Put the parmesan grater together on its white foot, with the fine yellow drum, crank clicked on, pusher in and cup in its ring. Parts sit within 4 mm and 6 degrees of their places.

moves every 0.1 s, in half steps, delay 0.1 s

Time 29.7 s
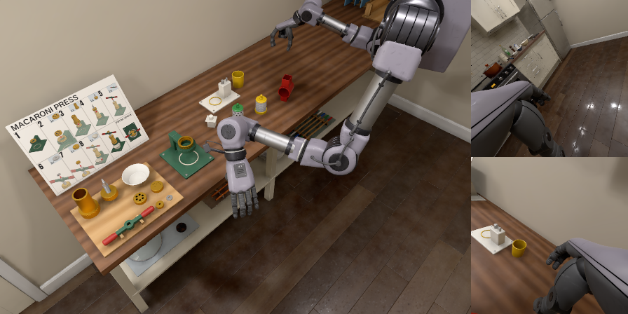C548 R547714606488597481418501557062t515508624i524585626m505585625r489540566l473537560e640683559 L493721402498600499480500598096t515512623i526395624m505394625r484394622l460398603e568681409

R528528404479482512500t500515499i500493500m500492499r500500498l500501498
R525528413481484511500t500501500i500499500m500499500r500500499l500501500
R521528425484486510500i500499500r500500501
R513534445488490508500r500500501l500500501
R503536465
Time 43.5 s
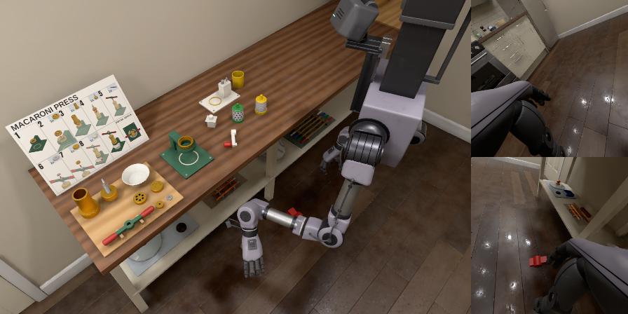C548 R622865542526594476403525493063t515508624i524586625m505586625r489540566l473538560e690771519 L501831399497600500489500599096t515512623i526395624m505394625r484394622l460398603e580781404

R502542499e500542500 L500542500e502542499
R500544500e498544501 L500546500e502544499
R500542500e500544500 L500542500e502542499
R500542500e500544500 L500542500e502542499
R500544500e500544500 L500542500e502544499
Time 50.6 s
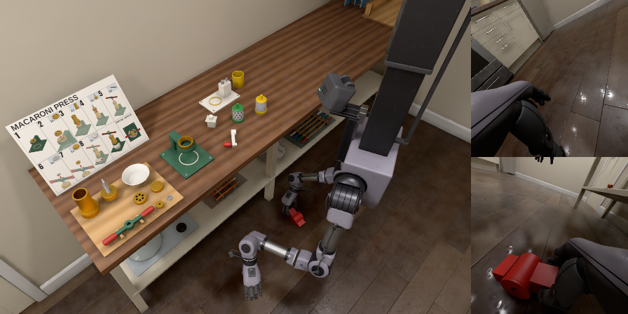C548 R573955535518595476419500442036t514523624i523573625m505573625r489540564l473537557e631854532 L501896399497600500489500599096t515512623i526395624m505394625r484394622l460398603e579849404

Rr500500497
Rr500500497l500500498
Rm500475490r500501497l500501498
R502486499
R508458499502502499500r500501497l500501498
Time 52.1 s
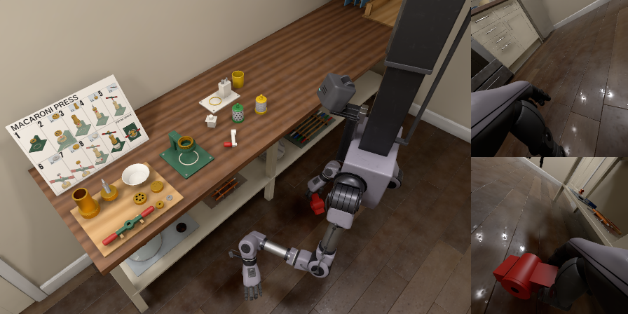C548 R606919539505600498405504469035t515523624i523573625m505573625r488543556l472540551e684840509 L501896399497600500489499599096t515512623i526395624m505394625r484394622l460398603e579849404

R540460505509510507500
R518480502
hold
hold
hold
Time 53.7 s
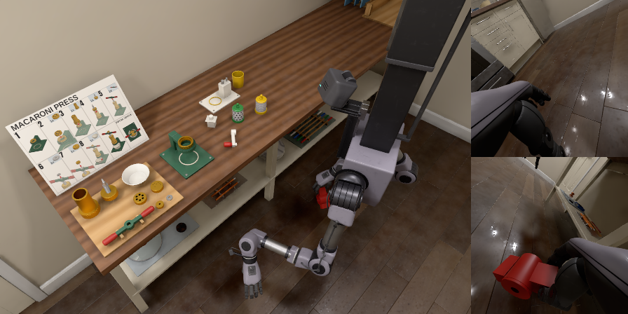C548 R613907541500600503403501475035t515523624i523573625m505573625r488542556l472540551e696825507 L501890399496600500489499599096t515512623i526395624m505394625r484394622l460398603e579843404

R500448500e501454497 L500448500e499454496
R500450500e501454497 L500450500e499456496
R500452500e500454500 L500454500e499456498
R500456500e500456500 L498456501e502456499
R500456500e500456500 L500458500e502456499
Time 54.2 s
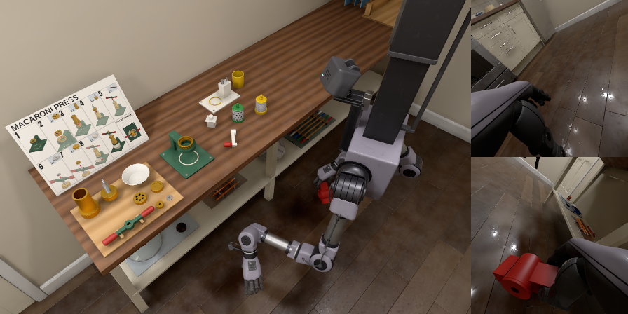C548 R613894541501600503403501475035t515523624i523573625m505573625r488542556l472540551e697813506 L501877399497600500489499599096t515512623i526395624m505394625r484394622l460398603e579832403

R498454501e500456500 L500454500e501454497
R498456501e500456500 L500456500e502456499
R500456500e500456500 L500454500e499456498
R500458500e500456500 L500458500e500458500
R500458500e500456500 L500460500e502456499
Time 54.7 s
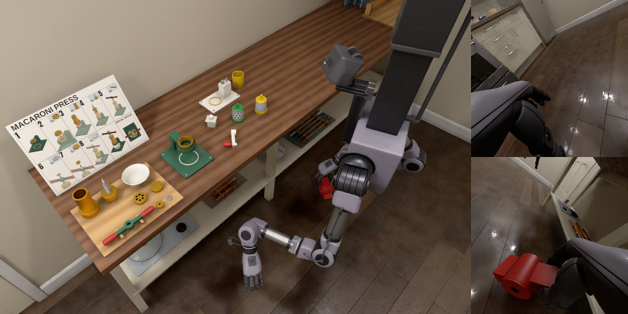C548 R613882541500600503403501475035t515523624i523573625m505573625r488542556l472540551e697802506 L501865399497600500489499599096t515512623i526395624m505394625r484394622l460398603e579820403

R500456500e500456500 L500458500e502456499
R500456500e500456500 L500456500e500456500
R500456500e500456500 L500456500e499456498
R500456500e500456500 L500456500e500456500
R500454500e500456500 L500456500e499456498
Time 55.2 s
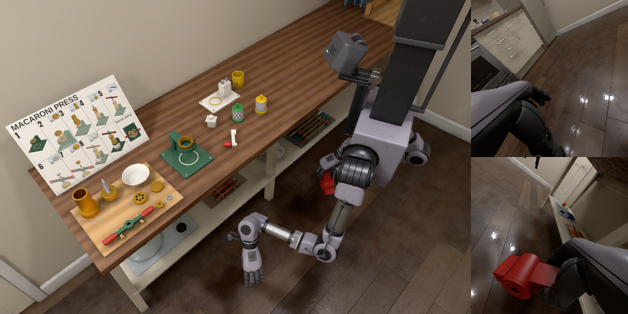C548 R613871541500600503403501475035t515523624i523573625m505573625r488542556l472540551e697790506 L501854399497600500489499599096t515512623i526395624m505394625r484394622l460398603e579809403

R500458500e500456500 L500458500e500456500
R500456500e500454500 L500456500e500454500
R500454500e500454500 L500454500e500454500
R500454500e500454500 L498454501e500456500
R500454500e500456500 L498454501e499456498
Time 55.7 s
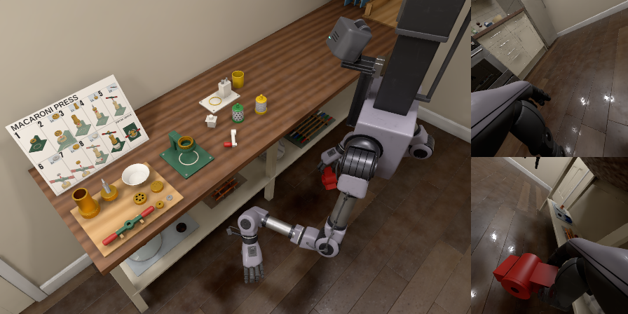C548 R613860541500600503403501475035t515523624i523573625m505573625r488542556l472540551e697779506 L501843399497600500489499599096t515512623i526395624m505394625r484394622l460398603e579797403

R500456500e500456500 L500458500e502456499
R500458500e500456500 L500458500e502456499
R500458500e500456500 L500460500e502456499
R500454500e500456500 L500456500e502456499
R500454500e500456500 L500456500e502456499
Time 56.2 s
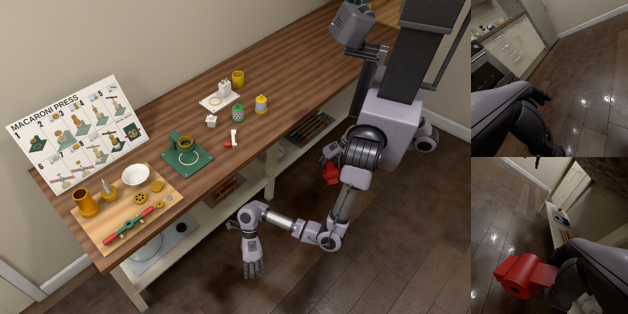C548 R613848540500600503403501475035t515523624i523573625m505573625r488542556l472540551e697768506 L501832399497600500489499599096t515512623i526395624m505394625r484394622l460398603e579786403

R500460500e499458503 L500460500e502456499
R500470500e497462503 L500470500e503458503
R501480502e497472503 L500480500e503470503
R501488502 L500488500
R500496500
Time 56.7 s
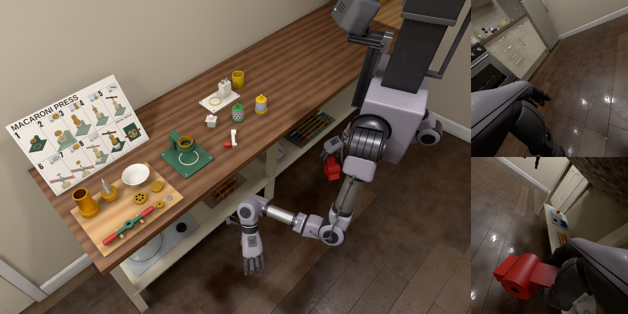C548 R613839541500600503403501475035t515523624i523573625m505573625r488542556l472540551e696757507 L501823399496600500489500599096t515512623i526395624m505394625r484394622l460398603e579776404

hold
Ri498473491m500476491
L500498500
hold
R500496500 L500498500
R500492500e500492500 L500492500e502492499
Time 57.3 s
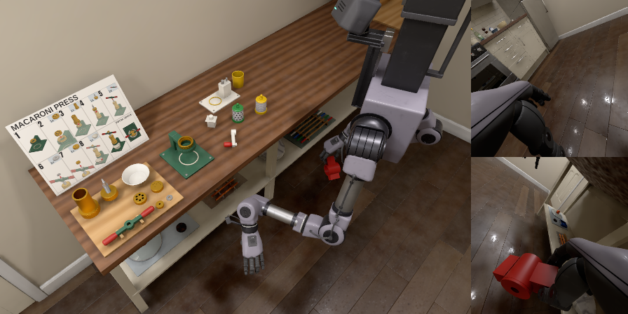C548 R613839541500600503403501475035t515523624i523573625m505573625r488543556l472540551e696757507 L501822399497600500489499599096t515512623i526395624m505394625r484394622l460398603e579776404

R500484500e500482500 L500484500e502482499
R500476500e500474500 L500474500e502474499
R500466500e500466500 L500468500e502466499
R500458500e500458500 L500460500e500460500
R500450500e502454499 L500452500e499454498
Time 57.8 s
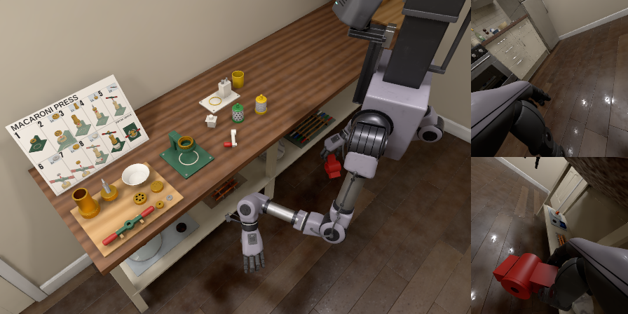C548 R613834541500600503403501475035t515523624i523573625m505573625r488542556l472540551e696753507 L501817399496600500489499599096t515512623i526395624m505394625r484394622l460398603e579771404

R500446500e504452499 L500444500e499454496
R500448500e504454499 L500446500e499456496
R500452500e502456499 L500452500e499456498
R500456500e500458500 L500460500e500458500
R500456500e500456500 L498458501e500456500
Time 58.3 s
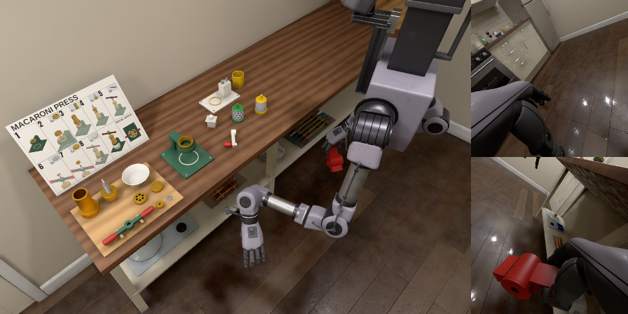C548 R613821541500600503403501475035t515523624i523573625m505573625r488542556l472540551e697741506 L501804399497600500489499599096t515512623i526395624m505394625r484394622l460398603e579759403

R500454500e500456500 L498456501e500456500
R498458501e500458500 L500458500e502458499
R498456501e500458500 L501456502e502458499
R500456500e500456500 L500456500e502456499
R500458500e500456500 L500458500e502456499
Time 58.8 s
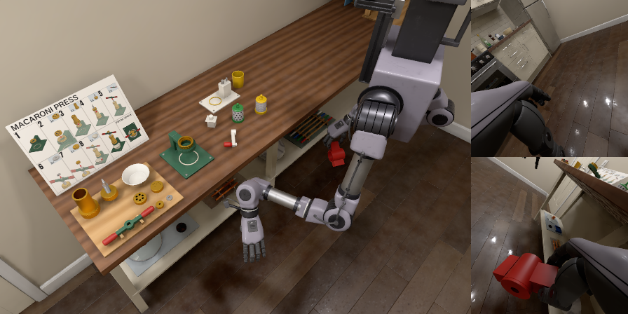C548 R613810541500600503403501475035t515523624i523573625m505573625r488542556l472540551e697730506 L501793399496600500489499599096t515512623i526395624m505394625r484394622l460398603e579748403

R500456500e500454500 L500456500e502456499
R500456500e500456500 L500456500e502456499
R500454500e502456499 L500454500e501456497
R500456500e500456500 L500458500e501458497
R500458500e500458500 L500460500e502458499
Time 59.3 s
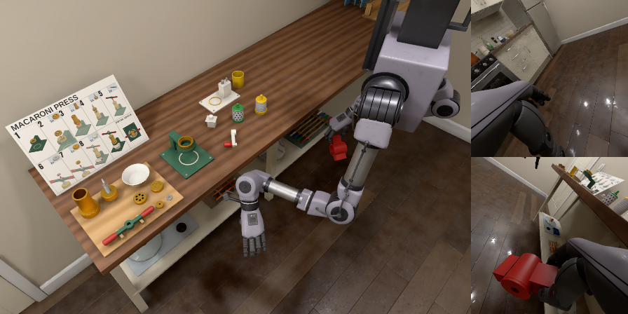C548 R613799541500600503403501475035t515523624i523573625m505573625r488542556l472540551e697718506 L501782399496600500489499599096t515512623i526395624m505394625r484394622l460398603e579737403

R500458500e500456500 L500458500e500456500
R500456500e500456500 L500454500e500456500
R500456500e501456502 L500456500e500456500
R500458500e501456502 L500458500e502456499
R501456502e500456500 L500458500e502456499
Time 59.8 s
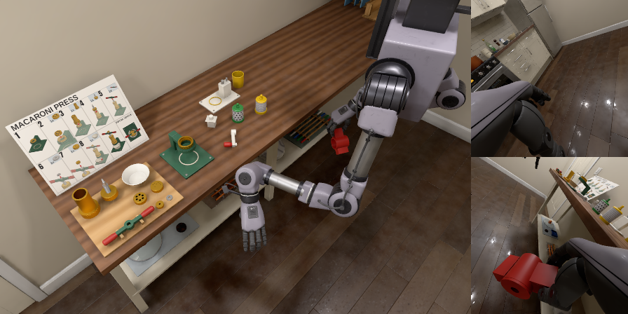C548 R613787540500600503403501475035t515523624i523573625m505573625r488542556l472540551e697707506 L501770399496600500489500599096t515512623i526395624m505394625r484394622l460398603e579725403

R500454500e500454500 L500456500e500456500
R500456500e500456500 L500456500e500456500
R500456500e500456500 L500454500e500456500
R500454500e500456500 L498454501e500456500
R500456500e500456500 L498456501e500456500
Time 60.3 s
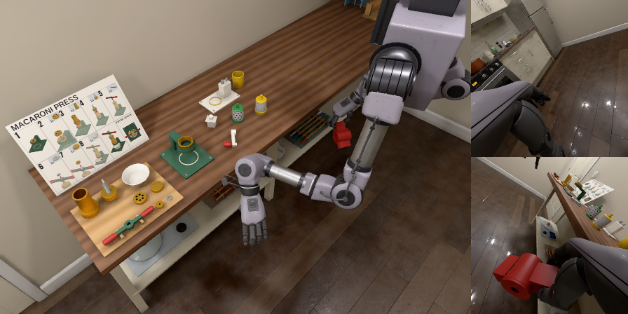C548 R613776541500600503403501475035t515523624i523573625m505573625r488542556l472540551e697696506 L501759399497600500489500599096t515512623i526395624m505394625r484394622l460398603e579714403

R500458500e500456500 L500458500e502456499
R500464500e498458501 L500464500e503458501
R500470500e496462501 L500472500e503460503
R500480500e498474501 L500480500e503472503
R500488500 L500488500e502486499
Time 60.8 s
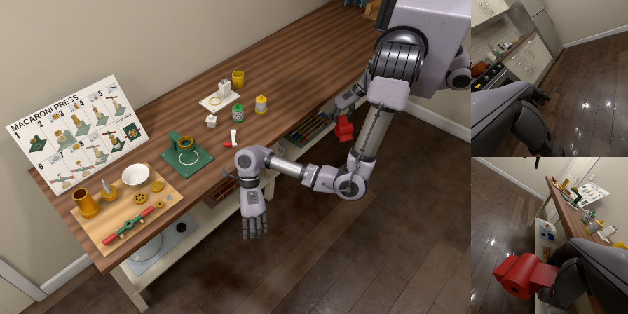C548 R613767541500600503403501475035t515523624i523573625m505573625r488542556l472540551e696685506 L501750399496600500489499599096t515512623i526395624m505394625r484394622l460398603e579703404

hold
hold
hold
hold
R499470503 L499488511499510503500
R496440506 L497474522499520504500
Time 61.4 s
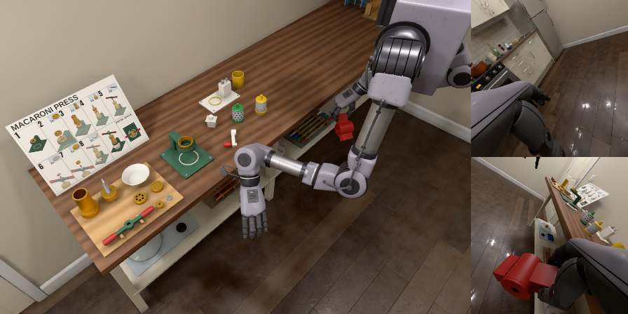C548 R613765541500600503403501475035t515523624i523573625m505573625r488542556l472540551e696683507 L501748399496600500489499599096t515512623i526395624m505394625r484394622l460398603e579702404

R485420518505500502500 L497464533498530505500
R470412529513498506500 L493460536498534505500
R456414543518494509500 L492458539498538505500
R447422550520492510500 L492460539498538505500
R441430556525492510500 L492462539496538506500
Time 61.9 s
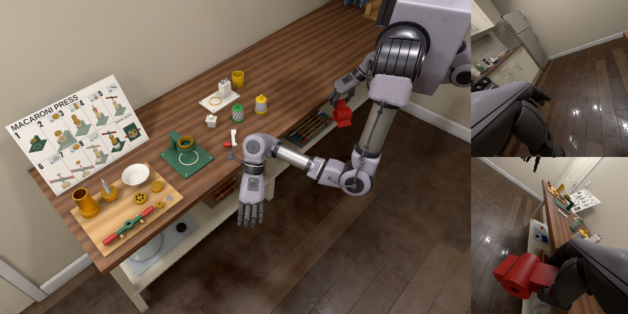C548 R608746546497599510404500473035t515523624i523573625m505573625r488542556l472540551e697683507 L500740407492600500515501599096t515512623i526395624m505394625r484394622l460398603e584703407

R440434559527492512500 L492462539498538507500
R435440563527492512500 L492460539498538507500
R434444565527492512500 L493462541498538507500
R432452568530492513500 L493464541498538507500
R432460568531490515500 L492464537498538507500
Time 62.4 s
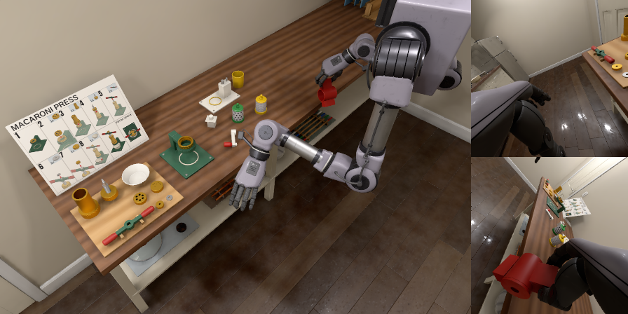C548 R591730563486594532406497466035t515523624i523573625m505573625r488542556l472540551e688693516 L498730417487599501547506588096t515512623i526395624m505394625r484394622l460398603e590705412

R429468571531490515500 L492464539498540505500
R429474571531490515500 L492466539498538505500
R425484572532490514500 L492464539498538507500
R426494574532490514500 L492466537498538507500
R428506573532490514500 L492468539498538507500
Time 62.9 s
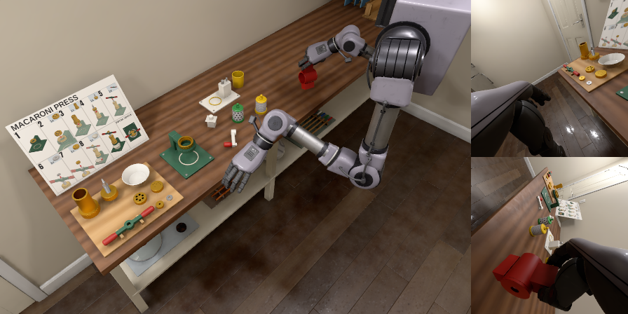C548 R573722582471579554410497457035t515523624i523573625m505573625r488542556l472540551e675700530 L496720427482598503574511567096t515512623i526395624m505394625r484394622l460398603e594706415

R431516570532492514500 L492468539498538505500
R440530559527492512500 L494468538498538505500
R451542547521494512500 L492466539498538507500
R472546529513496506500 L492470539498538507500
R489546512 L494470538498538505500
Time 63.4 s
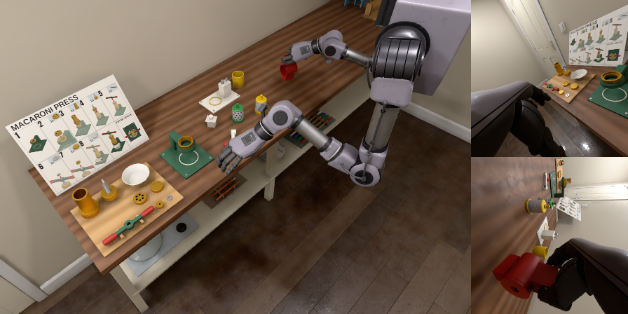C548 R556726600459559569414499450035t515523624i523573625m505573625r488543556l472540551e664704539 L493712437479597507591517538096t515512623i526395624m505394625r484394622l460398603e595706417

R496532501503498501500 L492468537498538505500
L492470539498538507500
L492472539498540507500
L492472537498538505500
L492472537498538505500
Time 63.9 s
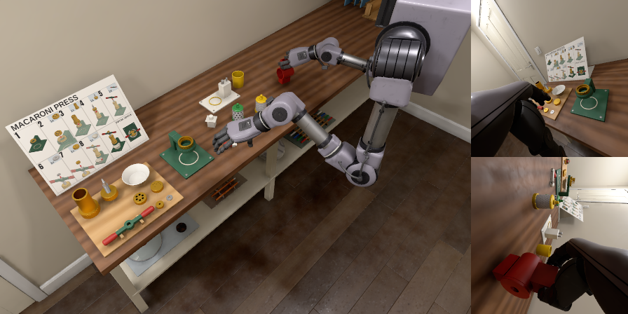C548 R554732602457556571414499449035t515523624i523573625m505573625r488543556l472540551e663704539 L492704447477597512597522505096t515512623i526395624m505394625r484394622l460398603e591706417

R500500500 L492474537498538505500
L492476537498538507500
L491478535498534507500
L494482532499530504500
L495484527499526503500
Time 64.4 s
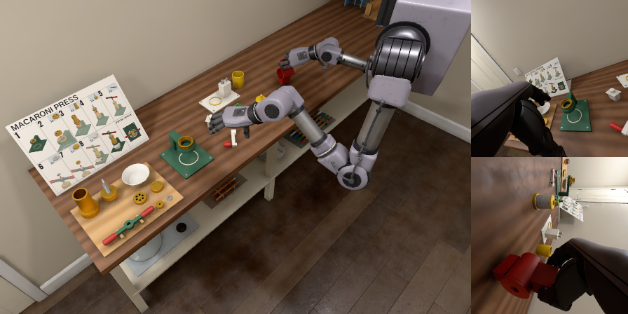C548 R554732601457557570414499449035t515523624i523573625m505573625r488542556l472540551e663704539 L489698457477596517592527472096t515512623i526395624m505394625r484394622l460398603e583705413

L496492514
L498498505500506500500
hold
hold
hold
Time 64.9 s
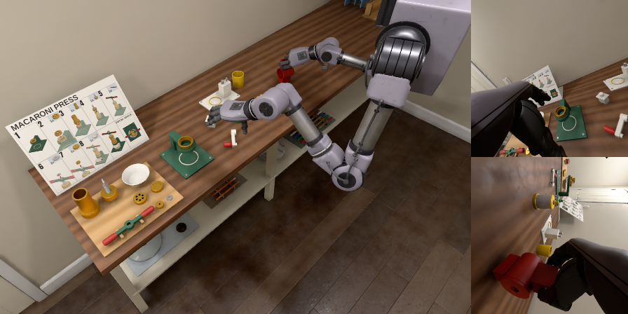C548 R554732602457557570414499449035t515523624i523573625m505573625r488543556l472540551e663704539 L489696460478596519587528460096t515512623i526395624m505394625r484394622l460398603e579704412

hold
R500502500
R500508500503500501500
R501512497504500501500
R501512497504502501500
R499508498
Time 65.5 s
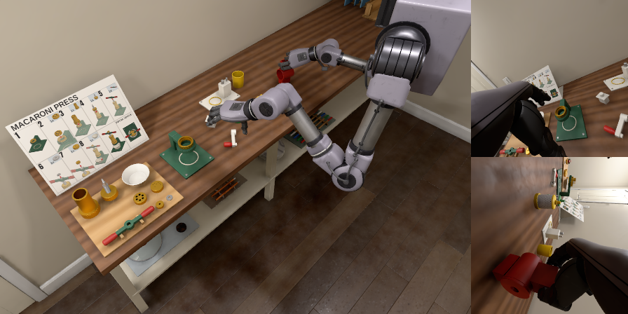C548 R554734602457555571414500448035t515523624i523573625m505573625r488542556l472540551e663704538 L489696460478596519588528461096t515512623i526395624m505394625r484394622l460398603e579704411

R500508500
R500506500
R500504500
R500502500
hold
hold
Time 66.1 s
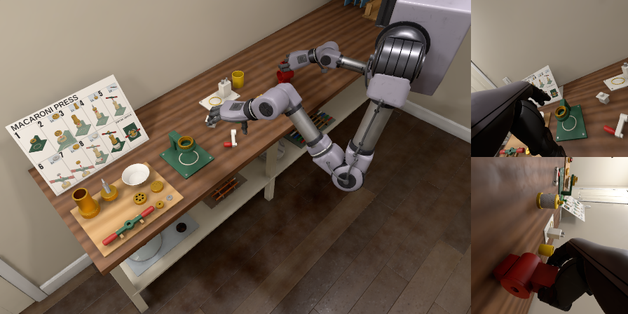C548 R554735601457555572414500449035t515523624i523573625m505573625r488542556l472540551e662705536 L489696460478596519588528461096t515512623i526395624m505394625r484394622l460398603e579704412

Rt503532489i499482495m500484495
Rt501508498i500496499m500496499
Rt500499500i500501500m500501500
R500502500
Ri500501500
R500502500t501501500i500501500m500501500
Rt501498500i500504500m500504500
Rt501493500i501506500m500508500r500499504l500499503
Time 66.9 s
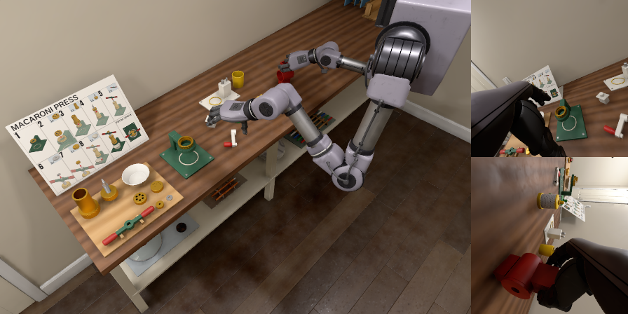C548 R554736601458555572414500449041t515520624i523576625m505576625r488542556l472540551e662705536 L489696460478596519588528461096t515512623i526395624m505394625r484394622l460398603e579704412

Rt500490500i501508500m500509500r500498506l500499504
Rt500490500i501509500m500509500r500498507l500499504
Rr500499505l500499505
Rt500498500i500502500m500502500r500500504
Ri500499500m500499500l500499503
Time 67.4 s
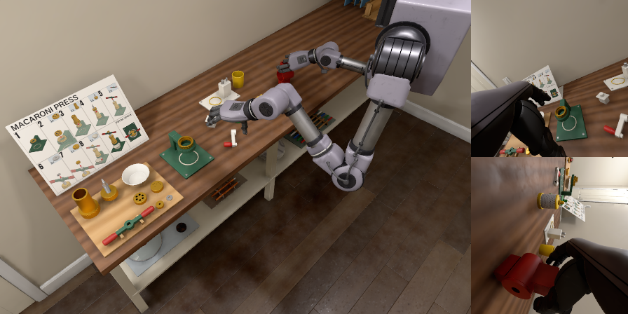C548 R554736601458555572414500449064t515508624i524587626m505588625r489540564l473538557e662705536 L489696460478596519588528461096t515512623i526395624m505394625r484394622l460398603e579704411

Rm500498500l500499502
hold
hold
R511478483
R521458468498500501500t500502500i500499500m500498500
R524452464491504503500t500501500i500501500m500499500
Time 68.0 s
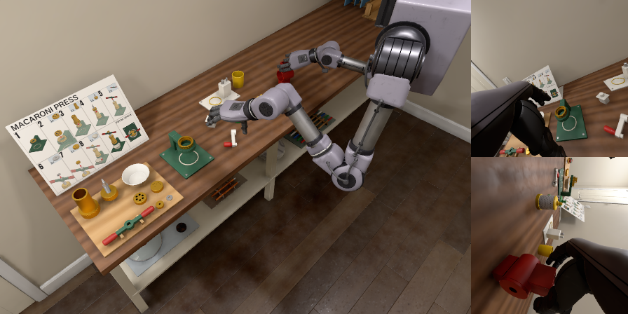C548 R556733599457555572414500449062t515508624i524586626m505586626r489540566l473537559e663704536 L489696460478596519588528461096t515512623i526395624m505394625r484394622l460398603e579704411

R519458475483510506500t500510500i500496500m500495499r500500499l500500499
R509470490475516507500t500501500i500499500m500498500r500500501l500501500
R505484502468520507500t500503500i500499500m500498500r500500501l500500501
R499492511467520509500t500497500i500499500m500501500l500500501
R500494513467520509500
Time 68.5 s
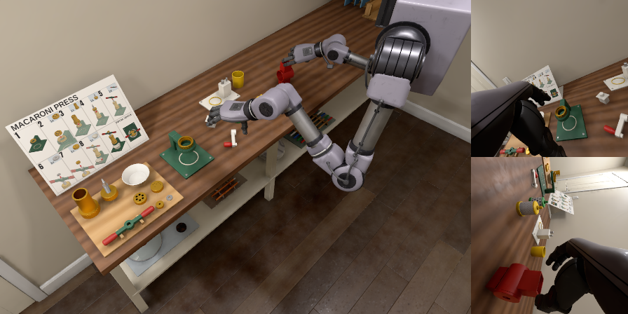C548 R559726595462566565409486461055t515513624i524584626m505582625r489540566l473538560e666704532 L489696460478596519588528461096t515512623i526395624m505394625r484394622l460398603e579704411

R502496512467520509500
R502494512465520508500
R502494512467518507500
R502494512467520509500
R502496512467520509500
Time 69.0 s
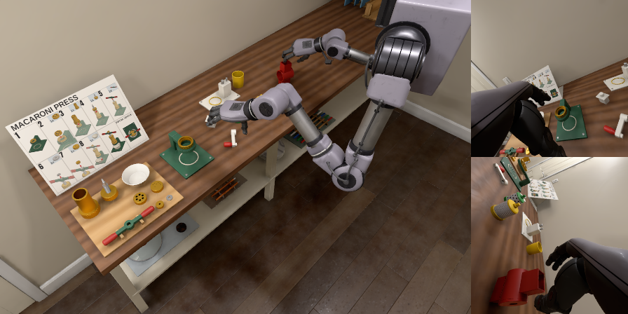C548 R560725598467581549406471484056t515511624i524583626m505583625r489540566l473538560e668703540 L489696460478596519588528461096t515512623i526395624m505394625r484394622l460398603e579704411

R502496512467520509500
R502496512467520507500
R502498512467520507500
R502498512467518509500
R502498512467520509500
